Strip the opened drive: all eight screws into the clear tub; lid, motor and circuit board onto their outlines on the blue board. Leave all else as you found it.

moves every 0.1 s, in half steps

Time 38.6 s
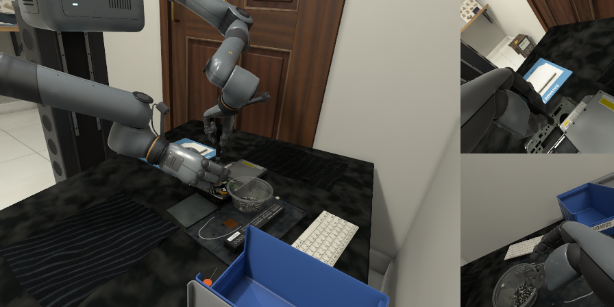C526 R504582390571550549556500417009t517529623i525564625m506544575r487540567e388513355 L502585440502600502558501419008t516466623i525441624m506441624r486457556e510505499

hold
hold
L497502500
hold
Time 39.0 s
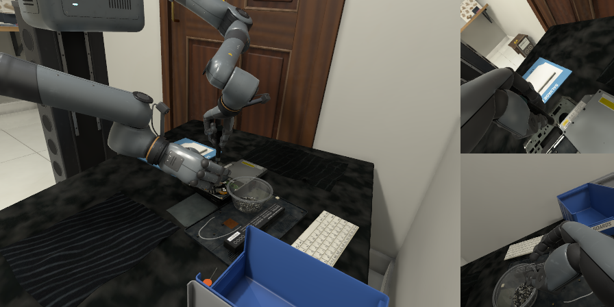C526 R504582390572550549556500417009t517529623i525564625m506544575r487540567e388513355 L502585440502600502558501419008t516466623i525441624m506441624r486457556e510505499

hold
L500500500
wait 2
L499502501
hold
L500502500
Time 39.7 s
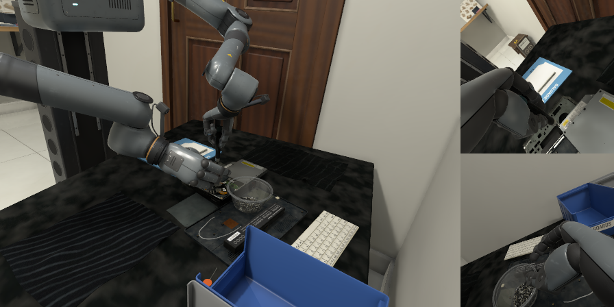C526 R504582390572550549556500417009t517529623i525564625m506544575r487540567e388513355 L502586441502600502558501419008t516466623i525441624m506441624r486457556e510505499

hold
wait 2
L497502500
Lt507464482i498522489
L499502501
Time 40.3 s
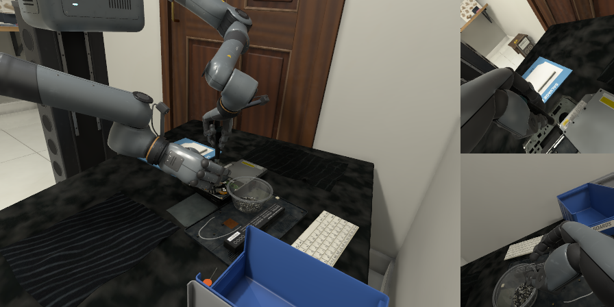C526 R504582390572550549556500417009t517529623i525564625m506544575r487540567e388513355 L501586440502600502558501419008t517466623i525441624m506441624r486457556e509506498

hold
hold
hold
L499502499
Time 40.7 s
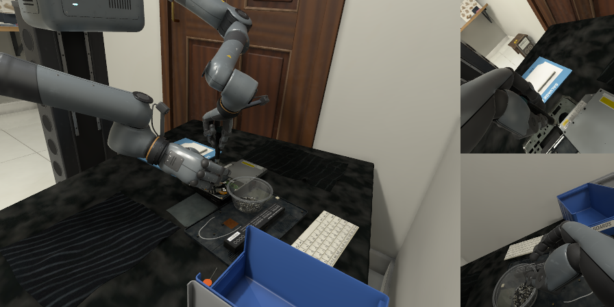C526 R504582390572550549556500417009t517529623i525564625m506544575r487540567e388513355 L501587441502600502558501419008t517466623i525441624m506441624r486457556e509506498

L497502500
L499502501
hold
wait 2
L499500499
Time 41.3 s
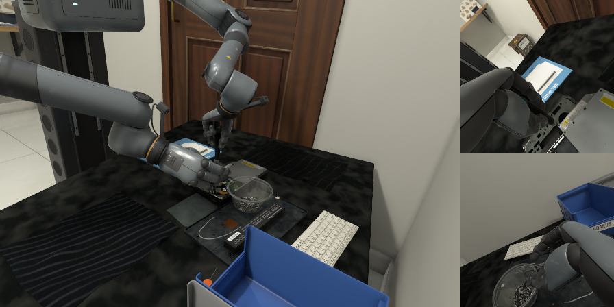C526 R504582390572550549556500417009t517529623i525564625m506544575r487540567e388513355 L501587441502600502558501419008t517466623i525441624m506441624r486457556e509506498

L497502500
hold
hold
L500500500
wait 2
L500502500
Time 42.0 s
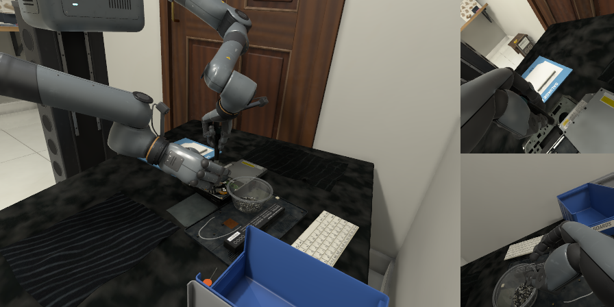C526 R504582390572550549556500417009t517529623i525564625m506544575r487540567e388513355 L501588441502600502558501419008t517466623i525441624m506441624r486457556e509506498

L499504501
Lt505464482
hold
L500502500
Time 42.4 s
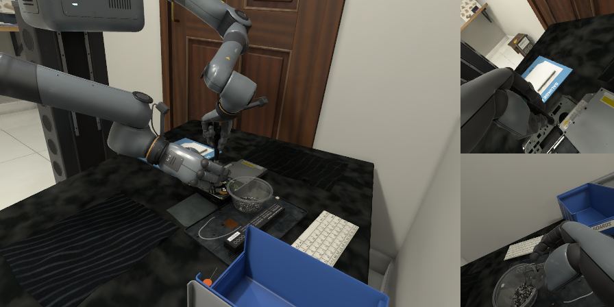C526 R504582390572550549556500417009t517529623i525564625m506544575r487540567e388513355 L501588441502600502558501419008t517466623i525442624m506441624r486457556e509506498

hold
hold
L499504501
hold
L499506501
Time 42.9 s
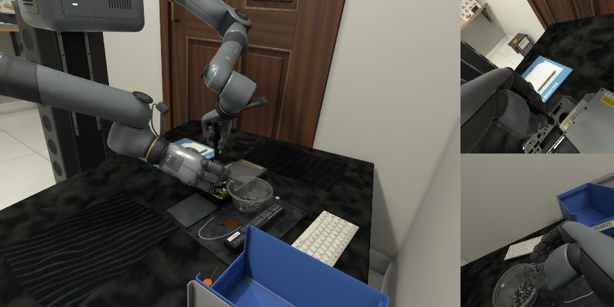C526 R504582390572550549556500417009t517529623i525564625m506544575r487540567e388513355 L501588441502600502558501419008t517466623i525442624m506441624r486457556e509506498

hold
hold
L500502500
hold
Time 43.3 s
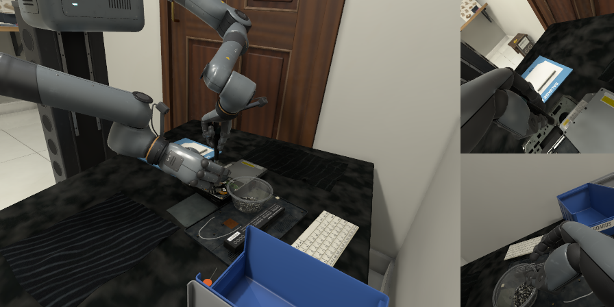C526 R504582390572550549556500417009t517529623i525564625m506544575r487540567e388513355 L501588441502600502558501419008t517466623i525442624m506441624r486457556e509506498

L500500500
hold
hold
hold
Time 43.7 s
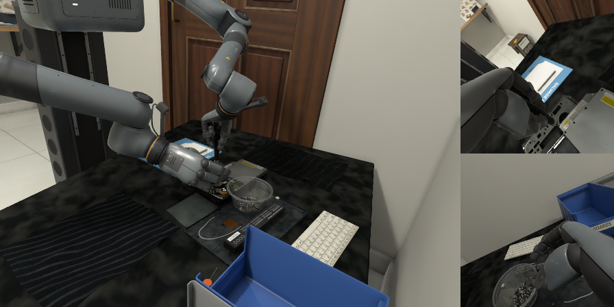C526 R504582390572550549556500417009t517529623i525564625m506544575r487540567e388513355 L501588441502600502558501419008t517466623i525442624m506441624r486457556e509506498

L500498500
hold
L500500500
hold
